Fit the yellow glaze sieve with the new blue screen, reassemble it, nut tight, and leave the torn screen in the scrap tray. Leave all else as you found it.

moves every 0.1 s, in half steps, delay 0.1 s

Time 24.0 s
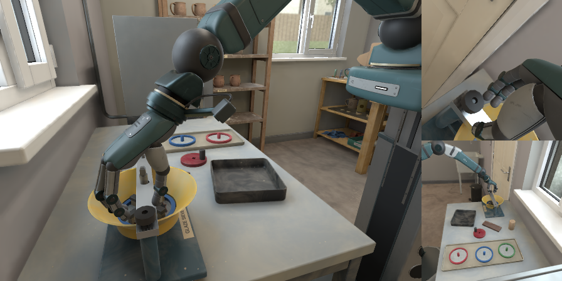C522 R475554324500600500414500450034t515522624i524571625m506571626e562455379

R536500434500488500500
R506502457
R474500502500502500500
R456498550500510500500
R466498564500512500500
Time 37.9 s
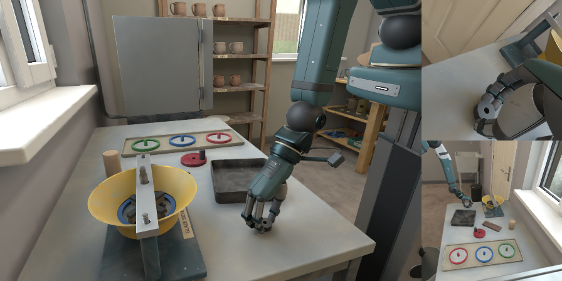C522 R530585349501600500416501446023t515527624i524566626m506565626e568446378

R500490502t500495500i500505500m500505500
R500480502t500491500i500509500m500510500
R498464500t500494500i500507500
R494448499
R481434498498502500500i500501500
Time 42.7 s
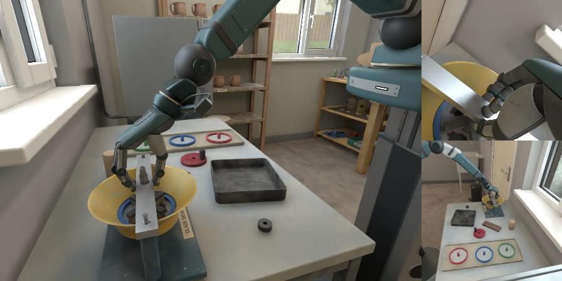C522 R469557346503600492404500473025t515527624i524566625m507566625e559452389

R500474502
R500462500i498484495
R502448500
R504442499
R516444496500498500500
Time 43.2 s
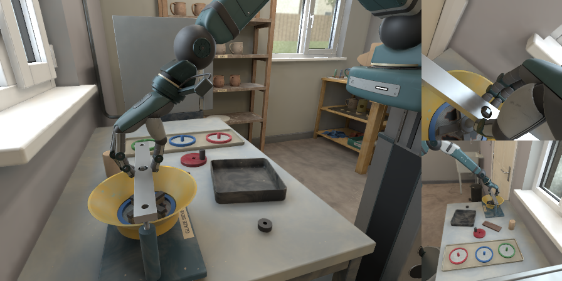C522 R469548346502600491404500473024t515527624i524566626m507566625e561447390

R537456493500496500500
R561472487500494500500
R582486480500492500500
R595502477500490500500
R603520475500488500500
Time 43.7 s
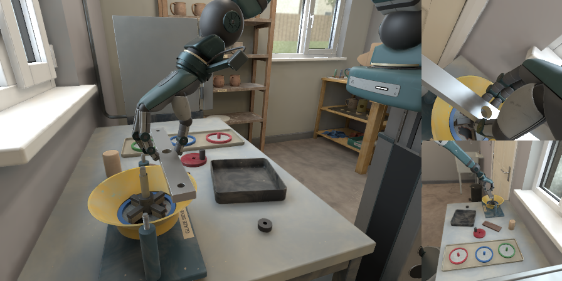C522 R484540343502600491405499468024t515527624i524566625m507566625e570434390

R601538476501488498500
R591556478501488498500
R574572482500490498500
R554588487500494498500
R535596490500496500500
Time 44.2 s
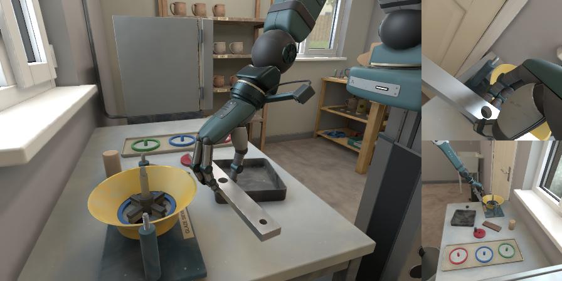C522 R507554338503600492409500458024t515527624i524566625m507566625e575431386

R515600494
R505590497
R502576500500500500500
R500560500
R500546500
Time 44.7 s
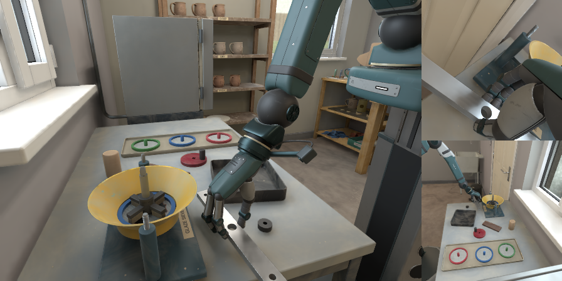C522 R511578337504600492410500457024t515527624i524566625m507566625e567446379

R500532500
R500522500
R500514502
hold
hold
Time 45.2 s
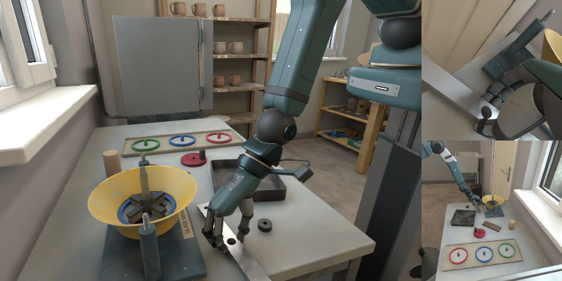C522 R511586337504600492410500457024t515527624i524566625m507566625e564454377

hold
Rt502516496i499492498m499492497
R500498500t501500500i500499500m500499500
R500496500t500498500i500502500m500502500
R500494500t500497500i500504500m500504500
R502488500t500492500i500510500m500510500
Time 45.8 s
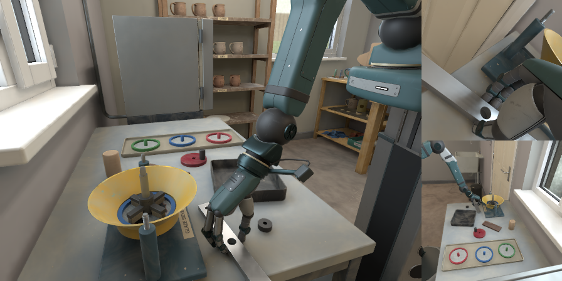C522 R511585337504600492410500457029t515524624i524568626m506568626e564454377

R502478500
R500462500t500495500i500505500m500505500
R498446500t500499500
R496428501
R492414502
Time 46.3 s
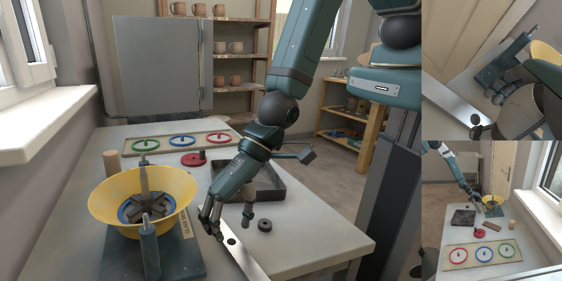C522 R510576337503600492410500457044t515517624i524576626m506576626e567447378

R481404507
R467402508502502500500
R449410512502502501500
R432420516504502501500
R418434518504504501500
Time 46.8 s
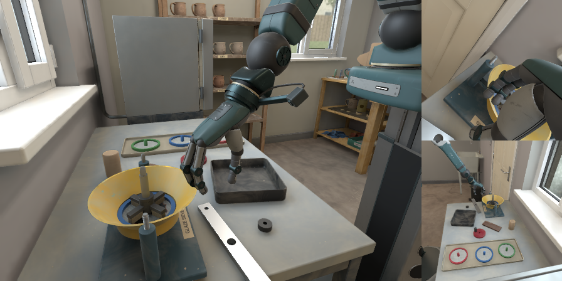C522 R502551339502600494409499458044t515517625i524576626m506576626e574432385

R410448520505504503500
R407464522505502503500
R409478522505502503500
R420492519504502501500
R436502515504502501500
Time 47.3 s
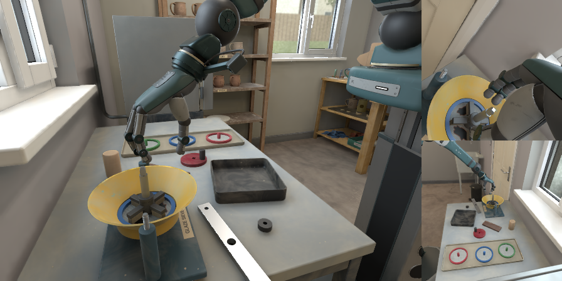C522 R478540344501600498408500461044t515517625i524576626m506576626e569436390

R456510513
R473512508501500504500
R489508505
hold
R500500500500500500500
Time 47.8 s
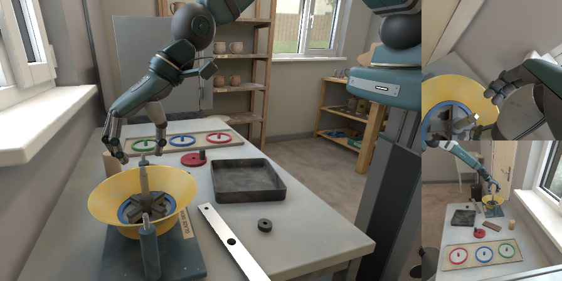C522 R469542346500600500408500461044t515517625i524576626m506576626e563443390

hold
hold
R500510502t500506500i500494500m500494500
R500520502
R500532500t500505500i500494500m500494500
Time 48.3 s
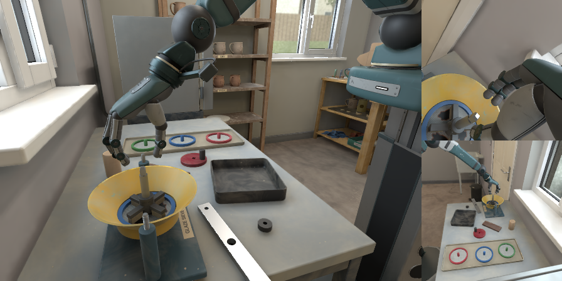C522 R469544346500600500408500461038t515520625i524573626m506573626e563443390

R500544500t500505500i500496500m500496500
R500550500t500504499i500496499m500497499
R500552500t501514497i499492498m500493498
R500546500t500501500i500499500m500499500
R500538500t499498501i500502501
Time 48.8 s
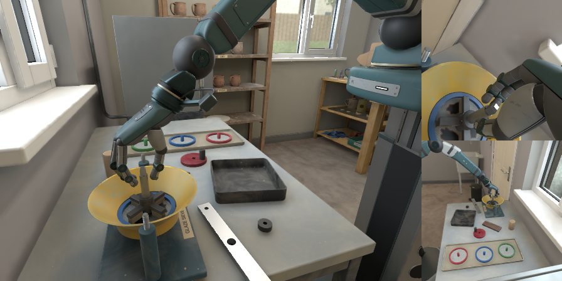C522 R469556346500600500408500461019t516531623i524564625m506565624e560450389

R500526500
R500518500
R500510502
hold
hold
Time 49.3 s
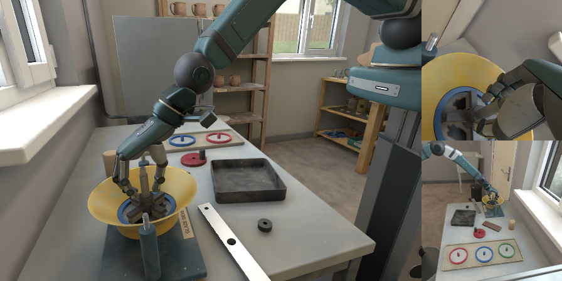C522 R469561346500600500408500461026t515527625i524567626m506567625e558455388

hold
Rt500506500i500494500m500495500
hold
R500500500t500506500i500493500m500495500
Rt500505500i500493500m500495500
Rt500505500i500493500m500495500
Rt500503500i500493500m500495500
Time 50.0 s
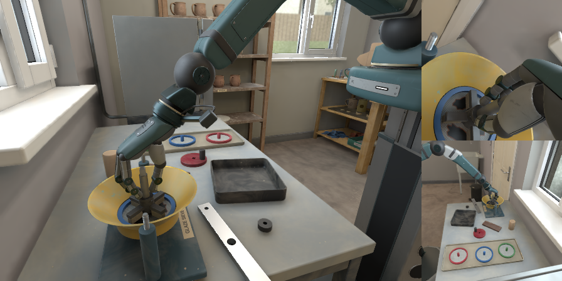C522 R469561346500600500408500461012t515533625i524559626m506561626e558455388

Rt500500499i500498499m500494500
Rt500504499i499495498m500499499
Rt501510497i499494498m500498498
Rt501513497m500498498
R500494500i498494498
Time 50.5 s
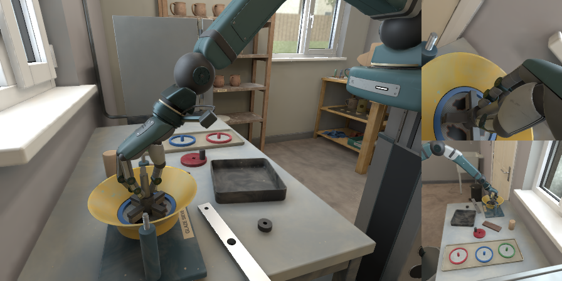C522 R469561346500600500408500461008t515533625i525556626m506557625e558455388

R500488500m500496498
R500476500t502510497
R500466500
R502452501
R508442500t502511497i498492498m499495498
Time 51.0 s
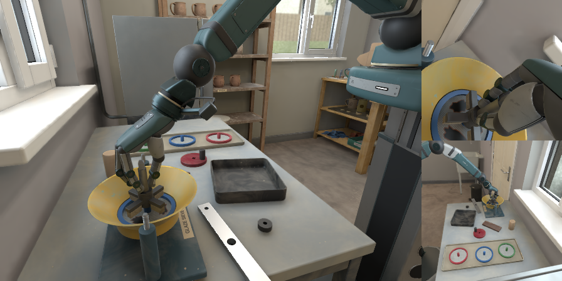C522 R469557346500600500408500461007t515535625i524556626m507558625e559452388

R523440501500498500500t502512496i498492497
R542446502t502513496i498491497m499494498
R564456503500496500500
R585468504502494500500
R600482505501494498500
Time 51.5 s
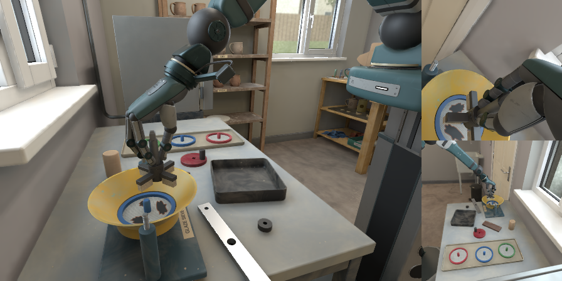C522 R478543347499600500409499459006t515535625i524556626m506557625e567437390

R606496503500494498500
R608510503500492500500
R608518505500490500500
R610524502501490498500
R608530503501490498500
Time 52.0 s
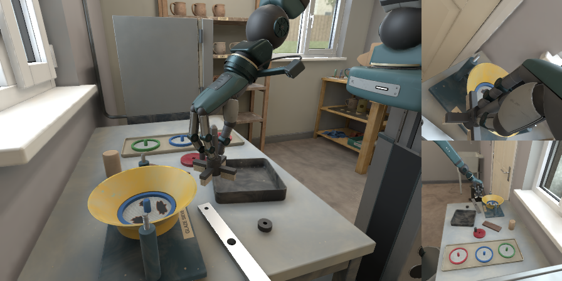C522 R506543348499600500412499453006t515535625i524556626m506557625e580423392

R605536501500490498500
R601540502500490498500
R599546503500490498500
R597552503500488500500t502509497i498493497m500497498
R591558501500488500500
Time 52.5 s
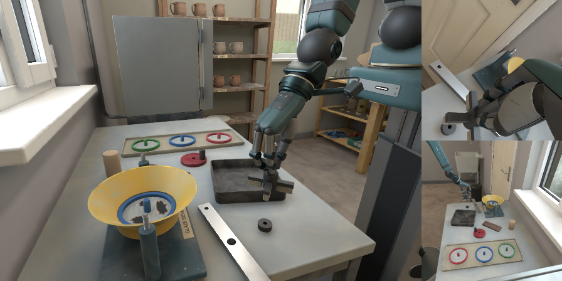C522 R533553350500600500416499445006t515535625i524556626m506557625e586420389

R580560499500488498500t502510497
R564560501500490498500
R546554501
R529548499500496498500
R514540499
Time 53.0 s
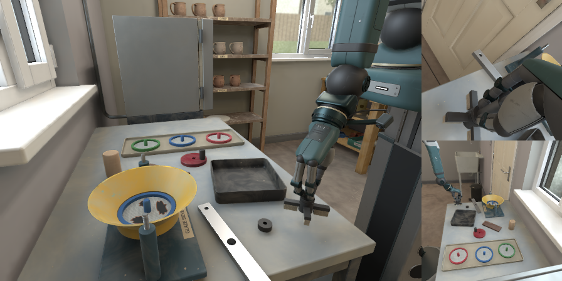C522 R552568351500600500422499438007t515535625i524556626m506557625e582428380

R506532499500498500500t502511497
R502522500m500496499
R502514500
Rt502512497m500496498
hold
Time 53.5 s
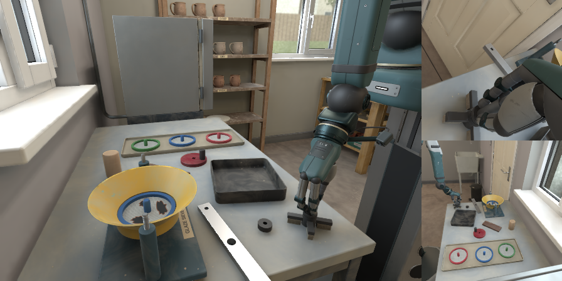C522 R554576351500600500423500437007t515535625i524556626m506557625e578435375

Rt502512496i498492497
Rt502513495m500495497
Rt501507498i499496499m500497499
Rt500500501i500500501m500500501
R500498502t500498500i500502500m500502500
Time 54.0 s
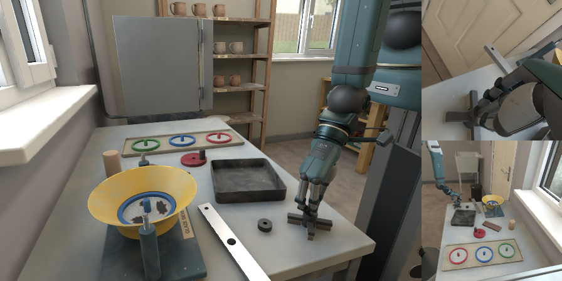C522 R554576351500600500423500437007t515535624i524556626m506557625e578436375

R500496502t500496500i500504499m500504500
R500492500t500490499i501512498m500511499
R500484500t500490499i499513499m500511500
R500470500t500494500i499508500m500506500
R500454500t500499500i499502500
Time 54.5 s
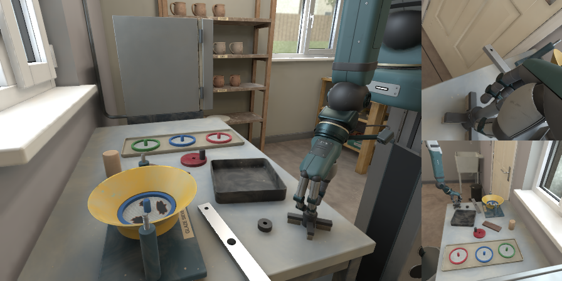C522 R554574351500600500423500437026t515526624i525567625m506567625e579434376

R498442500
R496436501i500499500
R484444500500502500500
R461460499500506500500
R436472497500510500500
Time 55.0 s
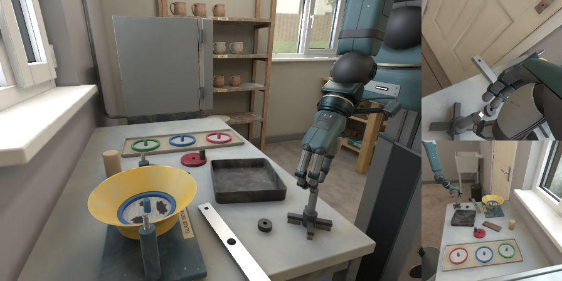C522 R553560351500600500422500437029t515525624i524569625m506569625e588421384

R415478496500512500500
R403484497500512500500
R394488497500514500500
R390490498500512500500
R388492498500512500500
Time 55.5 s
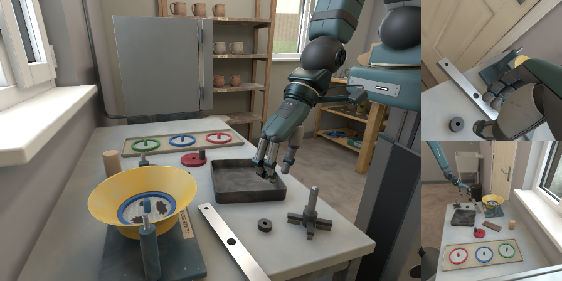C522 R531554349500600500416500446029t515525624i524569625m506569625e584422388

R388492498500510502500
R388494498500510502500
R388498498500510502500
R388500498500510502500
R390500498499508502500
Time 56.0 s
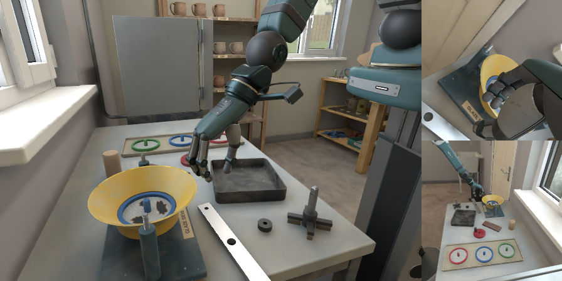C522 R501553347501600500411501454029t515525624i524569625m506569625e573431389

R396502496500506502500
R407506498500506502500
R423508498
R442508499499504502500
R463510501
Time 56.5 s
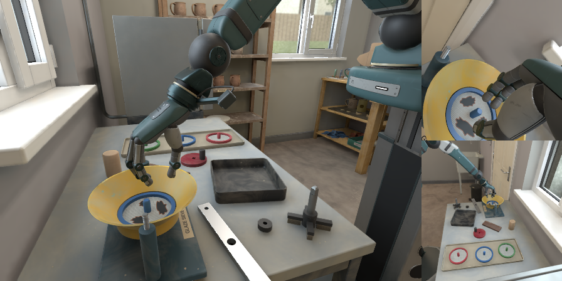C522 R475554346501600500409501459029t515525624i524569625m506569625e562446389

R480510501
R492504500500500500500
R498500500
hold
hold
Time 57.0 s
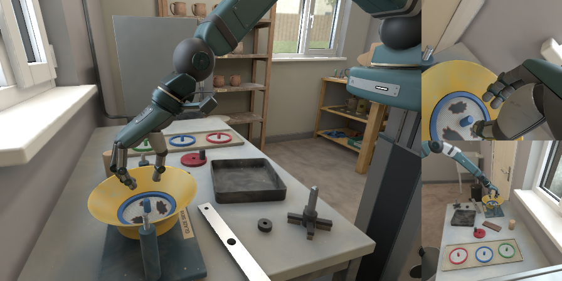C522 R469556346500600500408500461029t515525624i524569625m506569625e560451388

R500510500
R500520500
R500532500
R500540502
R500540502
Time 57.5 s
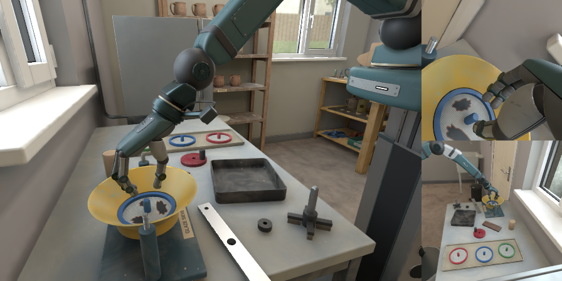C522 R469561346500600500408500461029t515525624i524569625m506569625e559453388

R500536500
R498528500
R500520500
R500510500
hold
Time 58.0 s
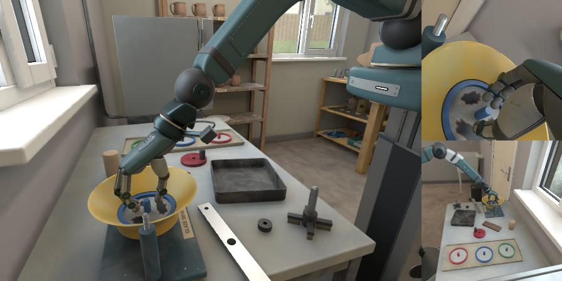C522 R469569346500600500408500461029t515525624i524569625m506569625e557459387

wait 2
Rt500505500i500495500m500495500
hold
Rt500505500i500495500m501495500
Rt500504500i500495500m501495500
Rt500504500i500495500m500495500
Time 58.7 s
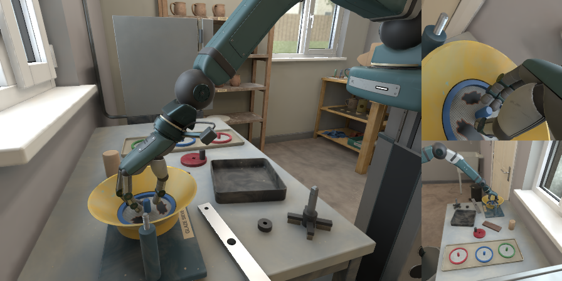C522 R469569346500600500408500461019t515529624i524564625m506564625e557460387

Rt500504500i500495500m500495500
Rt500505500i500494500m500495500
Rt500505500i500494500m500495500
Rt500501500i500497500m500499500
Rt501505498i499498498m500498498
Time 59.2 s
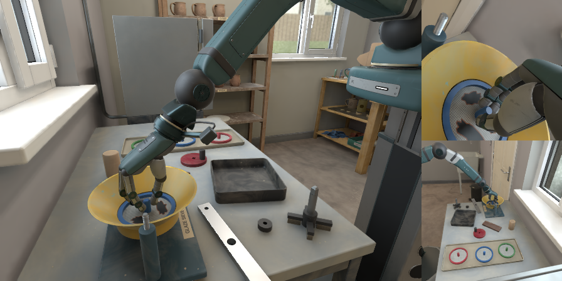C522 R469569346500600500408500461008t515534625i524557626m507557626e557460387

Rt501509497i499497498m499496498
Rt501512496i499496498m499495498
R500494500t501509497m500496498
R500486502m500496498
R500476502
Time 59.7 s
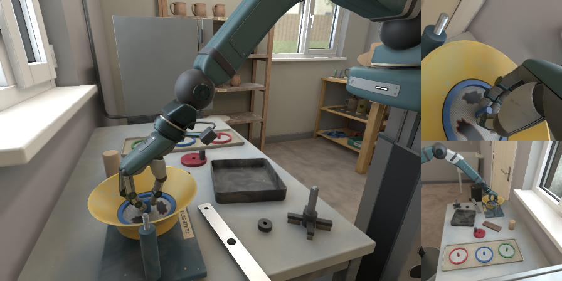C522 R469569346500600500408500461006t515536624i524556625m506557625e557459387

R500464500
R502450501t501509497i499495498m500495498
R508440506t501510497
R518436516500502500500
R533438527
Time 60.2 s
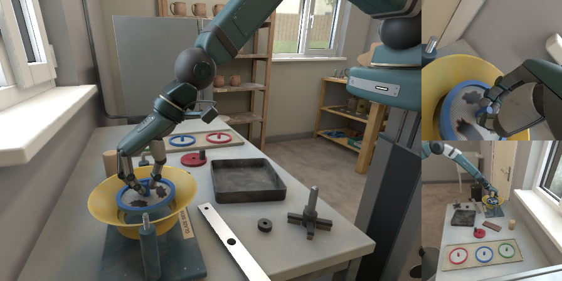C522 R470558347500600500408500461006t515536624i524556625m507557625e559451389

R553448543500504500500
R569462557500506500500
R579480565500506498500
R585496570501506498500
R587510572501506498500
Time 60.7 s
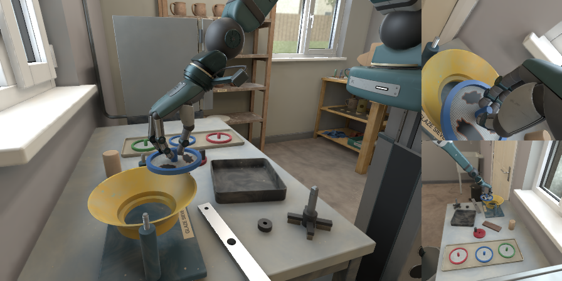C522 R485546359499600499407499465006t515536624i524556625m507557625e569432395

R587522572500508500500
R585532570500508500500
R580540569501508498500
R577548564501508498500
R575558562500510498500
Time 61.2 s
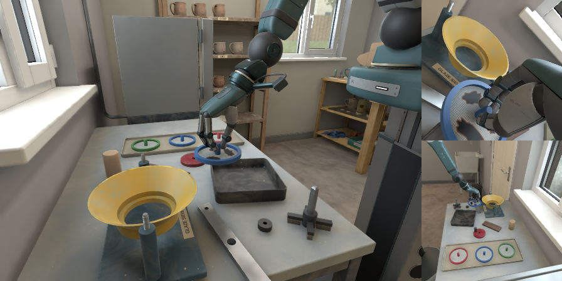C522 R508552377499600500404499471006t515536624i524556625m507557625e576423402

R567564556500508500500
R555570549502508500500
R542572537501506498500
R529566526
R516554515500502500500
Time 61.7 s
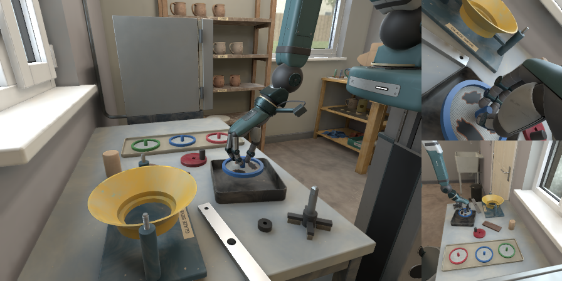C522 R524570391500600500402500478006t515536624i524556625m507557625e568431405

R508544506
R503534503
R500524502
R500514502
hold
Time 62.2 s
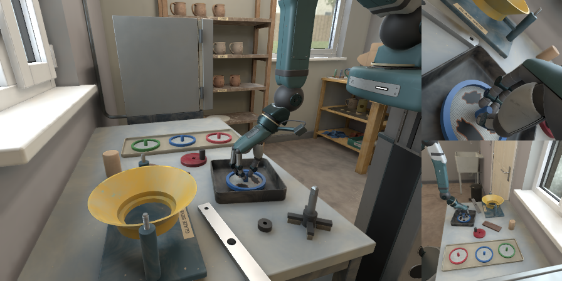C522 R526581393500600500402500479006t515536624i524556625m507557625e560441404

hold
hold
Rt500507498i499496499m500496498
R500498500t500502500i500499500m500499500
Rt500499500i500501500m500501500
R500496500t500497500i500503500m500503500
